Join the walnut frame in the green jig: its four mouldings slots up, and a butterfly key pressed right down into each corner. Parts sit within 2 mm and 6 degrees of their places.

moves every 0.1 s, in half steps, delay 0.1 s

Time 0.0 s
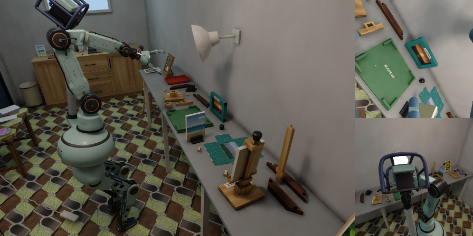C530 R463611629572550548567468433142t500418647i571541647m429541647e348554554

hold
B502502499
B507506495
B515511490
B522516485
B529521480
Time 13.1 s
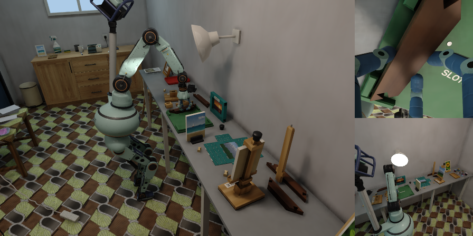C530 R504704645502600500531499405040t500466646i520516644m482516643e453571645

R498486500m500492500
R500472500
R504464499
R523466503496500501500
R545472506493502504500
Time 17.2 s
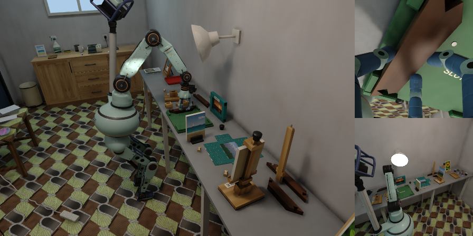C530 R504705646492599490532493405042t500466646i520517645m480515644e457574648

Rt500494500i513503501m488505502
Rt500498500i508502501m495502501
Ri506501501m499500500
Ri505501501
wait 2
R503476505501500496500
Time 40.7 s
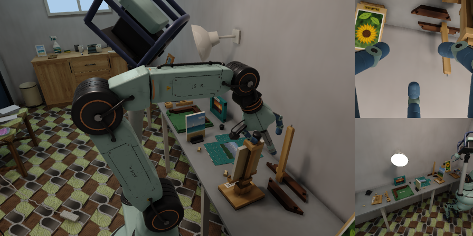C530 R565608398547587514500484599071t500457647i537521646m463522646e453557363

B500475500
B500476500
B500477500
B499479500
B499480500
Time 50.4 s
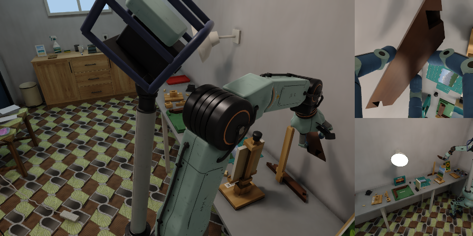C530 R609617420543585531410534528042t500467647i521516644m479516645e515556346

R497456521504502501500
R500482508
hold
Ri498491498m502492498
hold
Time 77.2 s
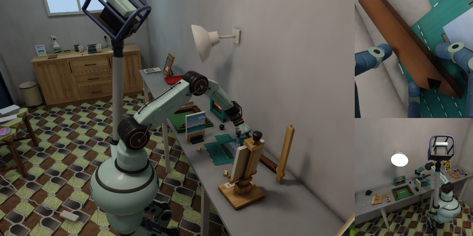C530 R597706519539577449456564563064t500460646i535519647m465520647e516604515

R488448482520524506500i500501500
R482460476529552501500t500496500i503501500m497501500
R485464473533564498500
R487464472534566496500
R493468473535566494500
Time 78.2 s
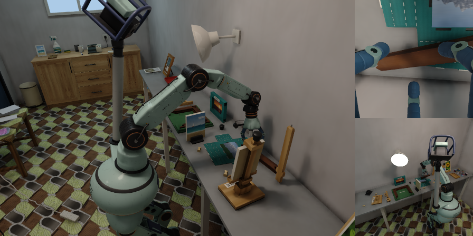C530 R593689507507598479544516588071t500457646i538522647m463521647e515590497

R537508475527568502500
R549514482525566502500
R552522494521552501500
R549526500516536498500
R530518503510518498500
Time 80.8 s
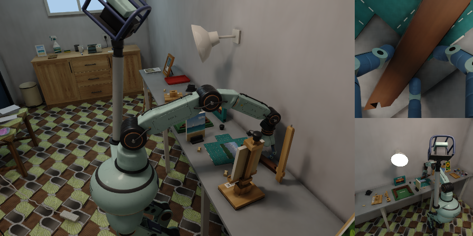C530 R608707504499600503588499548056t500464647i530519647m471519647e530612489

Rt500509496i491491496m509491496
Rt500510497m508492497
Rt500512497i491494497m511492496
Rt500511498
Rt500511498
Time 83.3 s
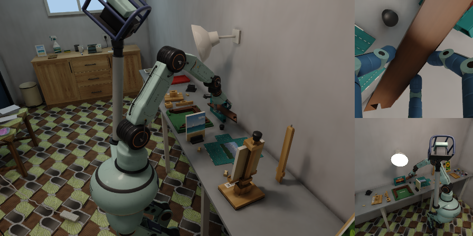C530 R564672581536587534574451546041t500466647i520516644m479515644e490572507

R422506576504496509500
R415514568505498511500i497493498
R410518561503500512500
R406520555499502515500
R404520554496506519500i496495498
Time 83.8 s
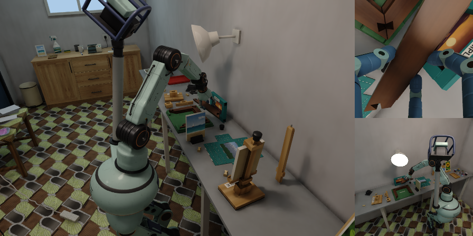C530 R541675600528589537578457546041t500466647i521515644m479515644e485573515

R405520551491510523500
R404524548486514526500
R404528544479518526500
R404532537477520524500
R403540534474518521500
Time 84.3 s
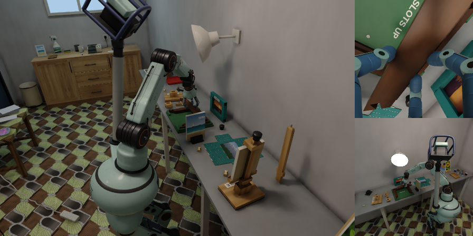C530 R514682613511597522590481539041t500466647i520516644m479515644e480579527

R410548528474516519500
R427548524477512514500
R452540516483506508500
R475522506i497493498m504494498
R494508499499500502500
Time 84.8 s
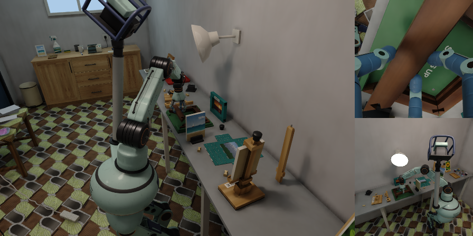C530 R494694618500600501595500530041t500466647i520516644m479515644e475592543

hold
hold
R492502485496500501500
R487506472492500502500
R490508474494500501500
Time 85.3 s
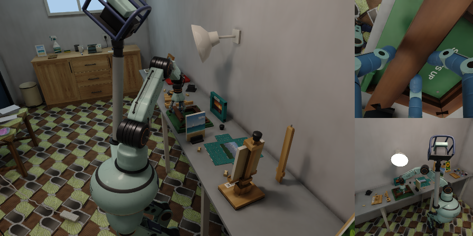C530 R493695616499600499595502530041t500466647i520515644m480515644e475592543

R494510485496500501500
R497518495494500499500
R497522503493502498500
R496520507493500498500
R496514507
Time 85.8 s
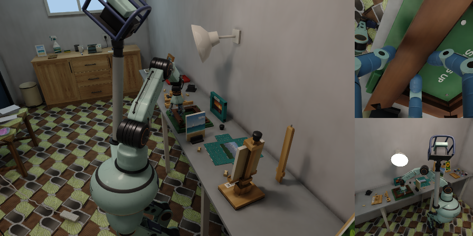C530 R491699614499600493596503529041t500466647i520515644m480515644e475593544

R498510507500500500500
R500510502504500501500
R502510501507498502500
R502508501507498502500
R502508500507500502500
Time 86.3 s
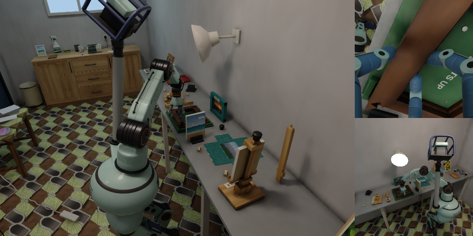C530 R491702614498600495595503531041t500466647i520515644m480515644e475595546

R500508498509500502500
R499510496509500502500
R499510496507500502500
R500506498505500503500
R500502498
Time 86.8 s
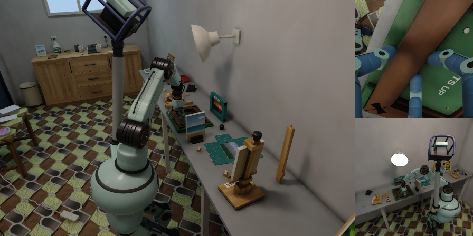C530 R491705614496600502595503531040t500466647i520515644m480515644e476594544

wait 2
Rt500508498i498495499m502496499
Rt500503500i499498500m501499500
Rt500499500i501500500m499500500
Rt500497500i503501500m497501500
Rt500495500i505502500m495502500
Rt500493499i512504501m487504501
Rt500497499i514504501m486504502
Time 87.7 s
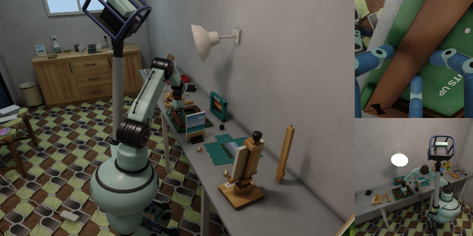C530 R491705614496600503595503531049t500462647i524518645m477517644e476593543

Ri509502502m491502502
Rt500501500m494502502
R500502500m495501502
Rm494502502
hold
Rm494502502
R500500498
R501478494504496499500
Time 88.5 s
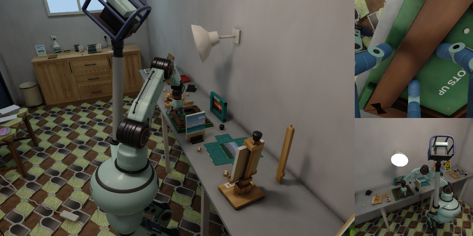C530 R491705614496600502595503531064t500460646i535521647m466520646e476593543

R503452485509490496500t500505501i495496500m503497501
R503432462519478491500t500512500i489493500m511494499
R504424441525466486500t500512500m512494499
R507426424528458479500t500513500i489494500m513493499
R505432417525452477500t500508500i495497500m512494500
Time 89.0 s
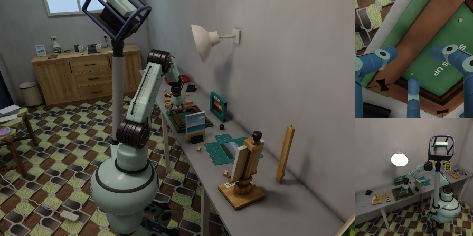C530 R492691606502599515589491546047t500470647i526515647m471516647e474578530

R502436413517454477500t500505500i495497500m505497500
R501440411511456477500i498499499m503499499
R497442410507456476500t500505499i494496498m505497498
R495446409502458475500t500501500i499499500m501499500
R494450407498460476500t500503498i495497498m505497498
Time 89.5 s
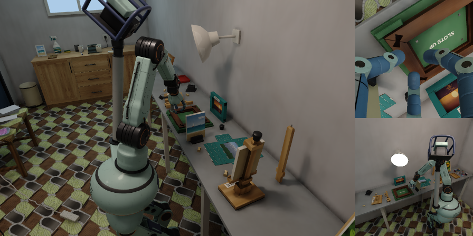C530 R493674583513593535556464574027t500479647i519511646m481511646e466559499

R498452404494460477500t500499500i501501500m499500500
R506454404492460475500t500500501i500500501m500500501
R516458404490462474500t500499501m499501501
R530472402485464473500
R541486404481464474500
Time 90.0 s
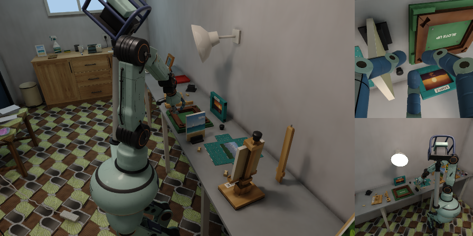C530 R494661557521590539515458589024t500480647i518510647m483510647e453553469

R551508412476464477500
R559530418473466480500
R564552431472466484500
R563566446469464491500
R560580459467462500500
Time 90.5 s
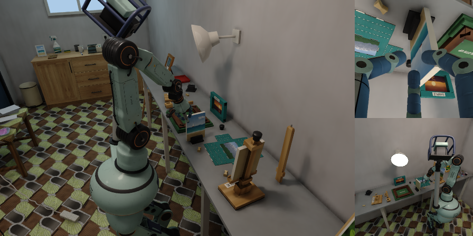C530 R507665534528591529475477594024t500480646i518510647m483510646e446552466

R559588471466460506500
R552594485465456517500
R542594496465452525500
R529576508473458525500
R515554513480470521500
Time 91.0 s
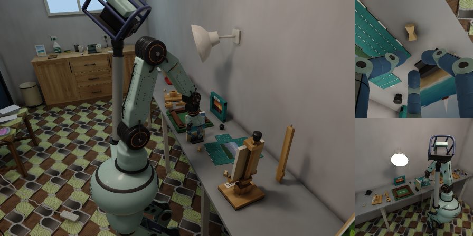C530 R521689527510599508439500579024t500480646i518510647m483510646e473558489

R504528507490484511500
hold
R500500500500500500500
hold
hold
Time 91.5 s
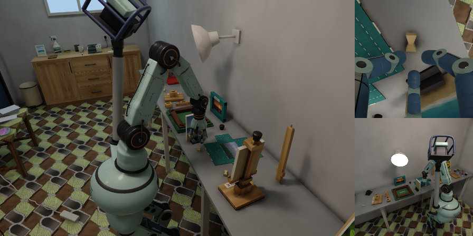C530 R522696528500600500428500569024t500480646i518510647m483510646e483564496

R504518499500504500500
R507538496500508500500
R508540498
R502534500
R498528500
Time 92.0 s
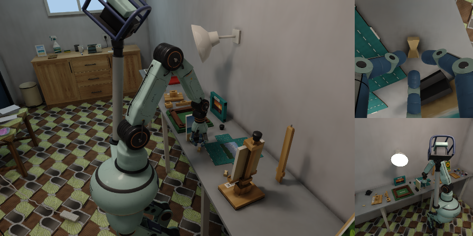C530 R524702528500600500431500572024t500480646i518510647m483510646e487567499

R500524500
R500520500
R500514500
hold
R500502500
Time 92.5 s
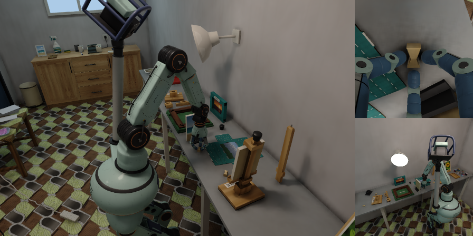C530 R524709528500600500431500572024t500480646i518510647m483510646e491570501

hold
hold
Rt500505500i495497500m504498500
hold
Rt500505500i495497499m504497500
Rt500505500i494497499m504497500
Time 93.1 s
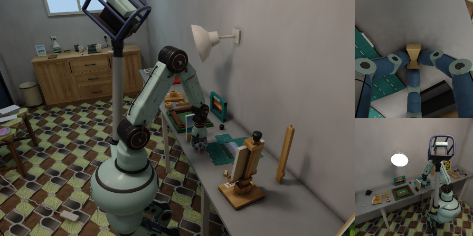C530 R524709528500600500431500572016t500484647i514508647m486508647e491571501

Rt500505500i495497500m504497500
Rt500500499i499500500m505498500
Rt500503498i496497497m504498497
Rt500507496i491494494m509495494
Rm507496495
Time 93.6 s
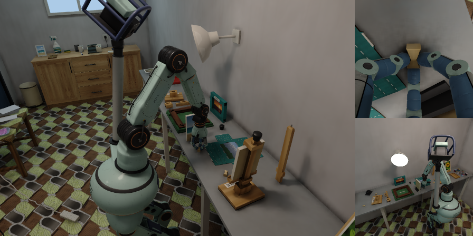C530 R524709528500600500431500572011t500486646i511506647m489506647e491571501

hold
hold
R502470500503504495500
R502438501506510490500
R505412503516524480500
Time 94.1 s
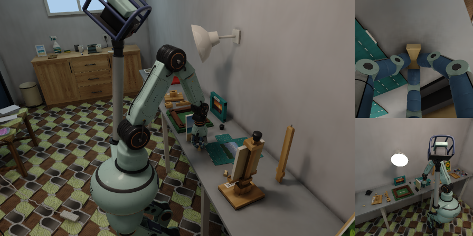C530 R524704528502600501432501574010t500487646i511506646m489506646e490569500

R508396506526538471500
R507388513532544472500
R505388519533546476500
R499390529533546484500t500507497i490494494m508495496
R491396539533546492500t500508497i490493494
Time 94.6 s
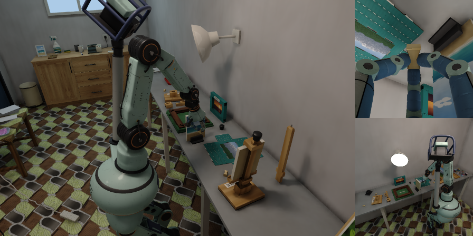C530 R526675532529593521463491593010t500487646i511506646m489506646e465555483

R486406553535546500500t500509496i489493493m509494495
R479418569535544508500i488492493m510494494
R472442587531542517500
R467468601526540525500
R466498605522540530500i489492493
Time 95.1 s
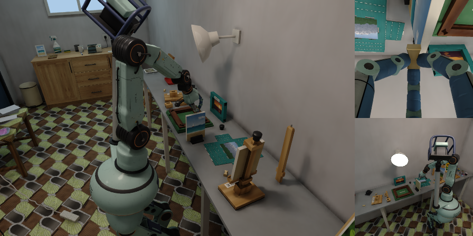C530 R520654550535587534505462592009t500487646i511506646m489506646e452553472

R463524603518540531500
R463552593510542533500
R464576581504544534500
R468592565496544534500
R469602553489544533500
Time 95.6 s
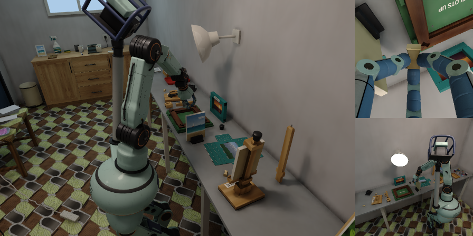C530 R510665575522593530551463577009t500487646i511506646m489506646e465556490

R469606542479544532500
R469602534473542531500
R473586525473534525500
R479564517475524516500
R488534509485514508500
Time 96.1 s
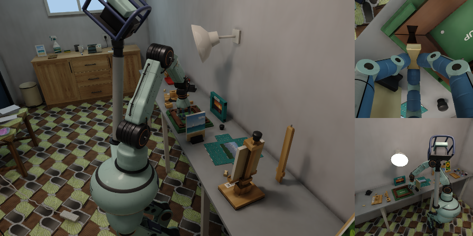C530 R502691584502600504582496557009t500487646i511506646m489506646e477571518

hold
R500500498
hold
R500504500500500502500
R499520502499500506500
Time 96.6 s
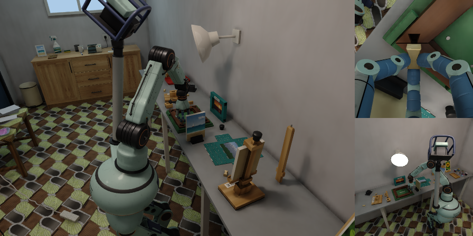C530 R501694585500600500585500553009t500487646i511506646m489506646e478575523

R499536502498498509500
R498532500
R498520500t500510495i489491493m509495495
R500512500
R500510500
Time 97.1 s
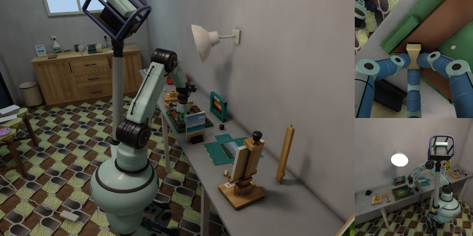C530 R500700585496600499584504554009t500487646i511506646m490506646e480578527

hold
hold
R500500500
R500496500
R500496500503502495500
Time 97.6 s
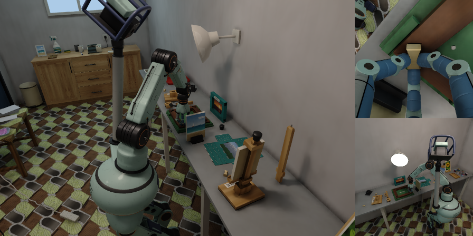C530 R500700585496600499584504554009t500488646i511506646m490506646e480579527

R498498500508502492500
R498504499
R500508500501500498500
R500508500
hold
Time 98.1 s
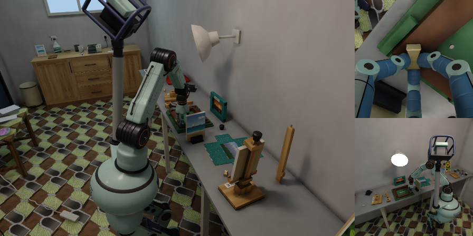C530 R500701585500600503585499553009t500488646i511506646m490506646e480577526

hold
R500500500
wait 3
Rt500505498i493494496m505496498
Rt500501500i499499500m501499500
Rt500498500i501501500m499501500
R500498500t500498500i502501500m498501500
R498488500m499501499
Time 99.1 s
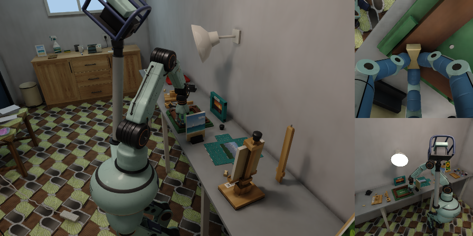C530 R500701585500600503585499553011t500486647i512507647m489507647e479577526

R498480500t500504499i495497498m504497498
R495480503498500500500t500513494i484490490m516491491
R491486506t500520489i475485482m524486483
R491492506496498501500t500501502i500500503m500500503
R495498503
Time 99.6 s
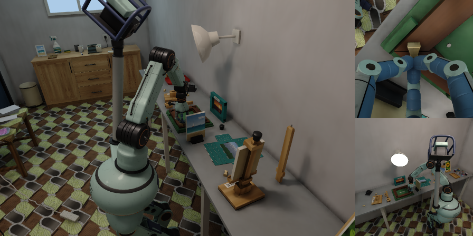C530 R499697586500600502585499553000t500492644i506502643m495503643e478576525

R497500503t500500502i500501503m499501503
Rt500504500i496498500m503498500
R500500500t500503499i497499498m503499499
Rt500511494i486492491m514492491
Rt500506496i492495495m508495495
Rt500503499i495497498m505497498
